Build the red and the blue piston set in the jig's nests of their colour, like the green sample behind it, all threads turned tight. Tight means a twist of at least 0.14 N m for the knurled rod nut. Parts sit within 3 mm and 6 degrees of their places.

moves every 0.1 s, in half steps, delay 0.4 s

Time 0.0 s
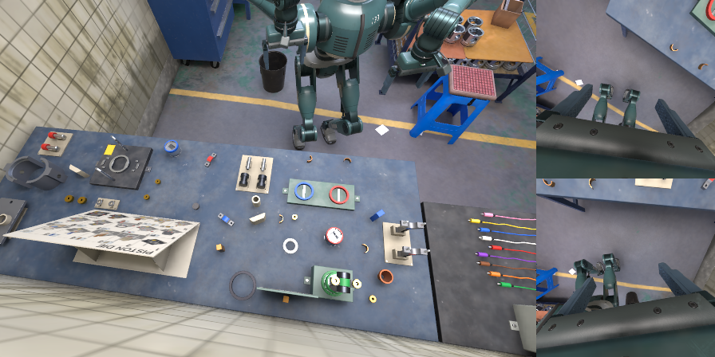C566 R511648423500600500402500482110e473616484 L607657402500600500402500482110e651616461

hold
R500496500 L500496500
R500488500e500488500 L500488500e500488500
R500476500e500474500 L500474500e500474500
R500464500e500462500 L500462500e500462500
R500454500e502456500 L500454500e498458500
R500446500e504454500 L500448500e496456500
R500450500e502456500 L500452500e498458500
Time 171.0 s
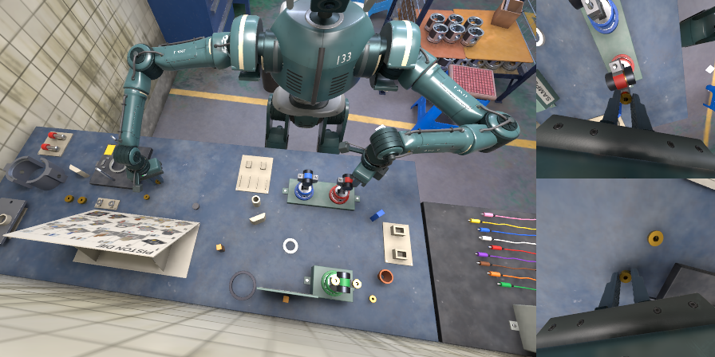C566 R384716343500600500406500466020e401632409 L567677326499600501572500570019e641634340

L500500500500616502500
L500500500500616502500
L498500500500618502500
L498500500500610502500
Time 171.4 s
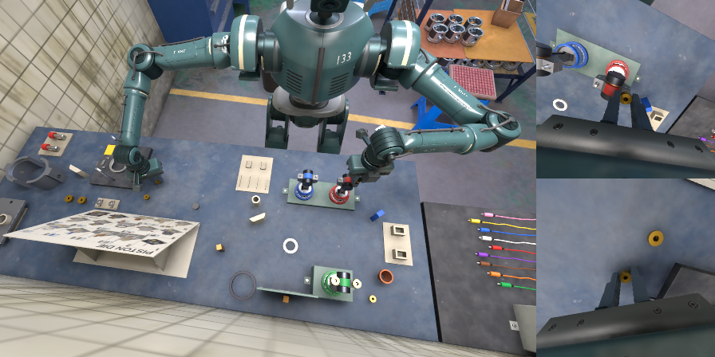C566 R384716343500600500406500466020e401632409 L567677326499600501600501493019e641633340

L500500500500570502500
hold
L500500502500504502500
hold
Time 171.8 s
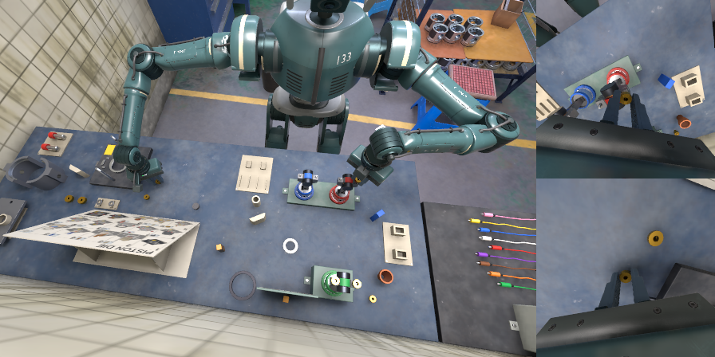C566 R384716343500600500406500466020e401632409 L567677326500600501561501421019e641634340

L500500500500500500510
L500500500502500500509e502492500
hold
L500500500
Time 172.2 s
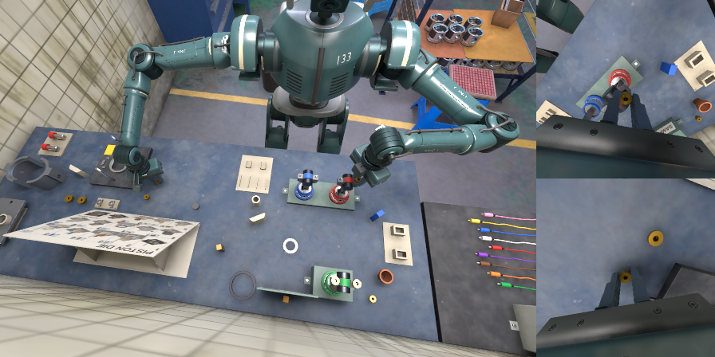C566 R384716343500600500406500466020e401632409 L567677326499600501543501410019e641634340

L500502500500492500500
L500500500500454500500
L500500500500410498500
L500500500500388498500
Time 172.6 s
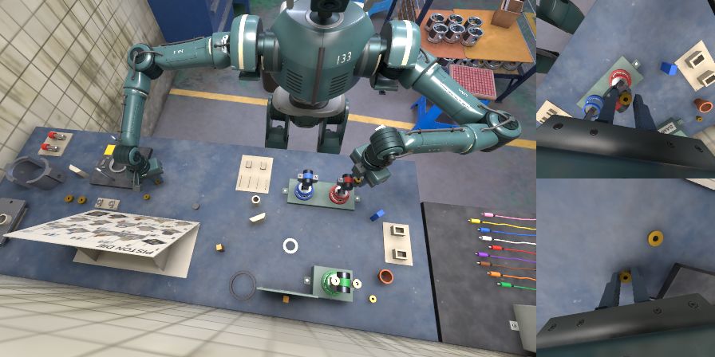C566 R384716343500600500406500466020e401632409 L567677326499600501543502410028e641633340

L500500500500384498500
L500500500500384498500
L500500500500384498500e502492500
L500500500500384498500
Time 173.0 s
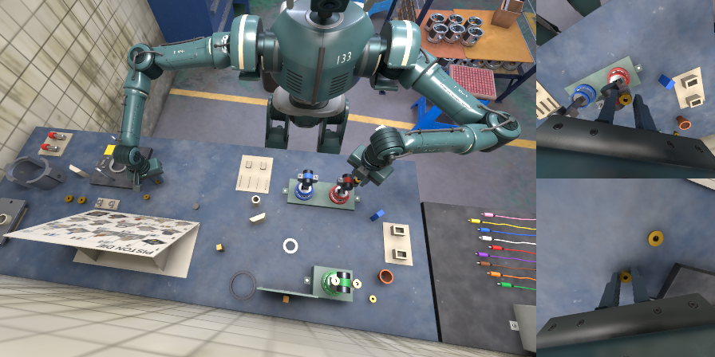C566 R384716343500600500406500466020e401632409 L567677326499600501577502436028e641634340

L500498500500382498500
L500500500502382498500
L500500500502382498500
L500500500500384498500
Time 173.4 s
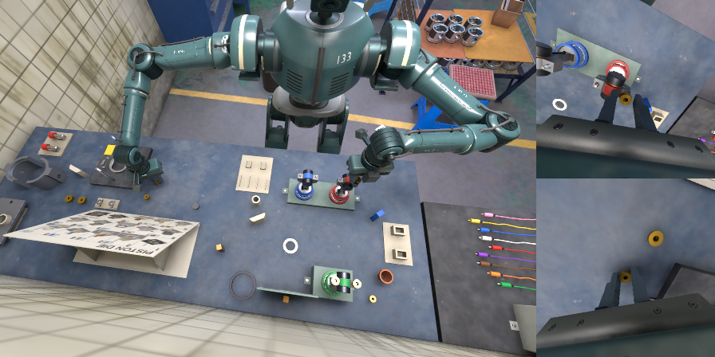C566 R384716343500600500406500466020e401632409 L567677326499600501599501514028e641634340

L500500500500384498500
L500500500500384498500e500496500
L500500500500382498500
L500500500500382498500
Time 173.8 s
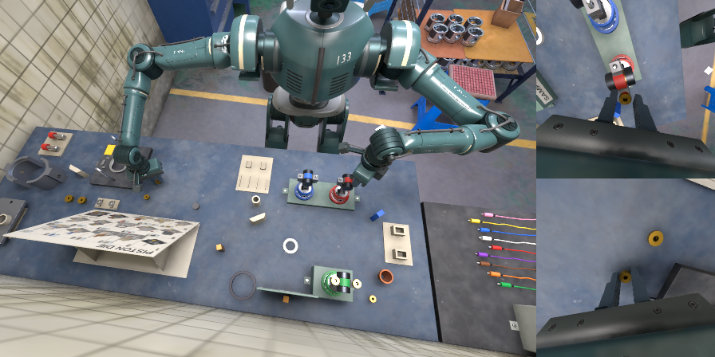C566 R384716343500600500406500466020e401632409 L567677326499600501545499589028e641634340

L500500500500384498500
L500498500500384500500e502498502
L500500500500384500500
L500500500500384498500
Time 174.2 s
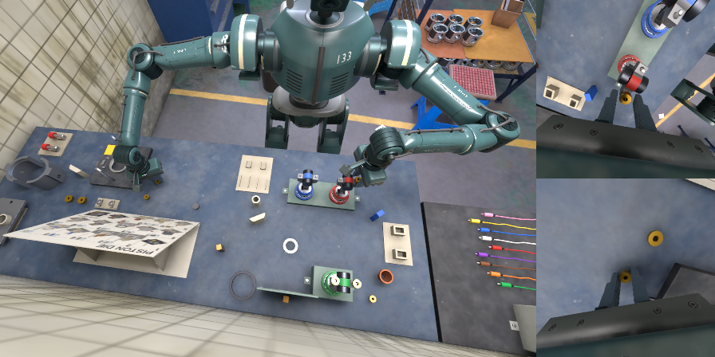C566 R384716343500600500406500466020e401631409 L567677326499600501473499596028e641634340

L500500500500384498500
L500500500500382498500e502496500
L500500500502382498500
L500498500502384500500
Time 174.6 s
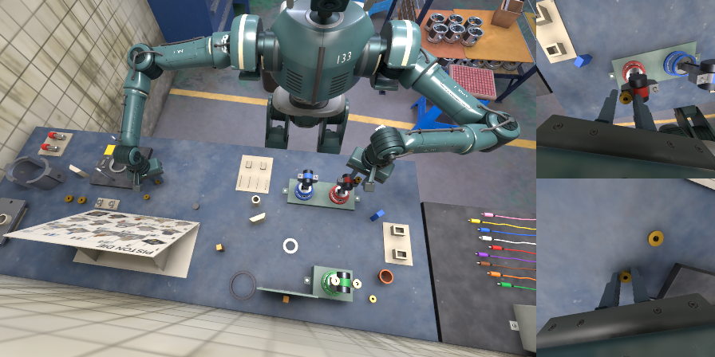C566 R384716343500600500406500466020e401632409 L567677326499600501410498544028e641634340

L500500500500384500500
L500500500500384498500
L500500500500390498472e500498500
L500500500500430498500
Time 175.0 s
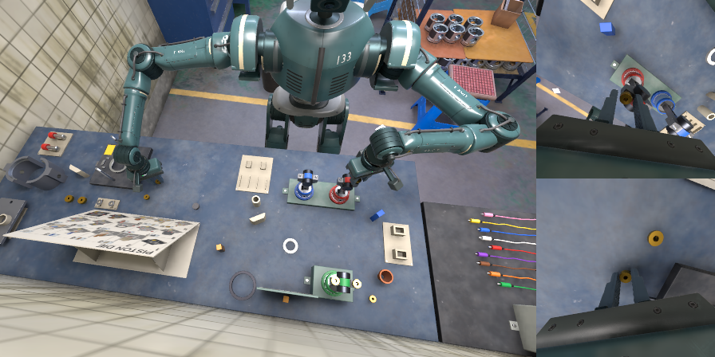C566 R384716343500600500406500466020e401632409 L567677326499600501408500462028e641634340

L500500500500472500500
hold
hold
hold
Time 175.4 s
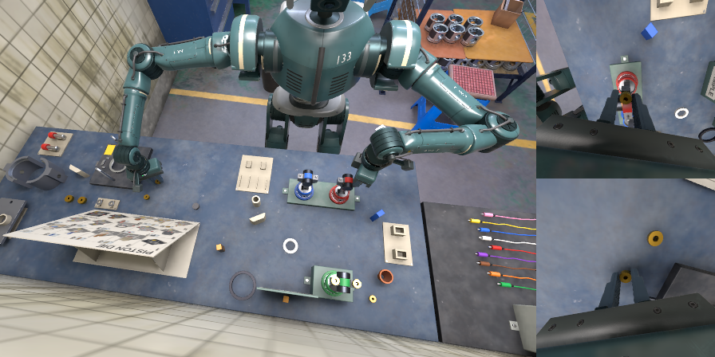C566 R384716343500600500406500466020e401631409 L567677326499600501465501406020e641634340

L500500500500544500500
L500500500500588500500
L500500500500608502500
L500500500500608502500
L500500500500608502500e502492500
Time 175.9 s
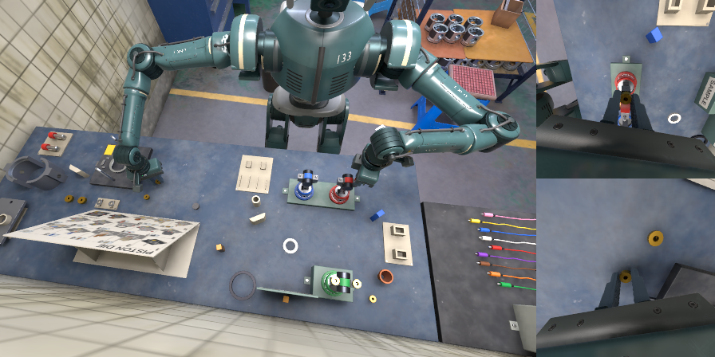C566 R384716343500600500406500466020e401631409 L567677326499600501465501406019e641634340

L500500500500608502500
L500500500500608502500
L500500500500610502500
L498500500500610502500
